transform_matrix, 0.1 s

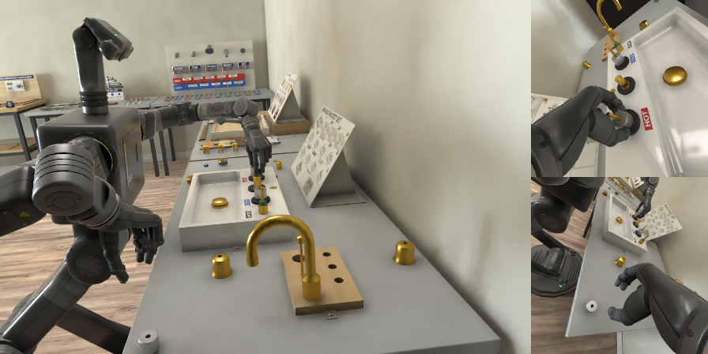R 177 -422 178, 1 1 -100, 39 92 1, 42, tips 15 18 124, 24 76 125, 6 76 125, -10 40 66, -22 39 60. L 429 250 110, -1 0 -100, -28 96 1, 32, tips 15 -23 124, 24 -70 125, 6 -71 125, -10 -40 65, -21 -39 59. Base. Camera 367 -1003 519, 7 94 -33, 99 -10 -6
right matrix: -0.921 0.389 0.006 0.177 0.389 0.921 0.011 -0.422 -0.002 0.013 -1.000 0.178; gripper: 0.042; thumb: 0.015 0.018 0.124; index: 0.024 0.076 0.125; middle: 0.006 0.076 0.125; ring: -0.010 0.040 0.066; little: -0.022 0.039 0.060
left matrix: -0.959 -0.285 -0.007 0.429 -0.285 0.959 0.004 0.250 0.006 0.006 -1.000 0.110; gripper: 0.032; thumb: 0.015 -0.023 0.124; index: 0.024 -0.070 0.125; middle: 0.006 -0.071 0.125; ring: -0.010 -0.040 0.065; little: -0.021 -0.039 0.059
base: 0.000 0.000 0.000

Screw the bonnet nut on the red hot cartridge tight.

right matrix: -0.921 0.389 0.006 0.176 0.389 0.921 0.012 -0.422 -0.001 0.013 -1.000 0.178; thumb: 0.015 0.019 0.124; index: 0.023 0.075 0.125; little: -0.021 0.039 0.060
left matrix: -0.888 -0.460 0.002 0.429 -0.460 0.888 -0.002 0.250 -0.001 -0.002 -1.000 0.110; gripper: 0.028; thumb: 0.016 -0.030 0.122; index: 0.023 -0.067 0.124; middle: 0.006 -0.068 0.124; ring: -0.010 -0.040 0.066; little: -0.021 -0.039 0.060
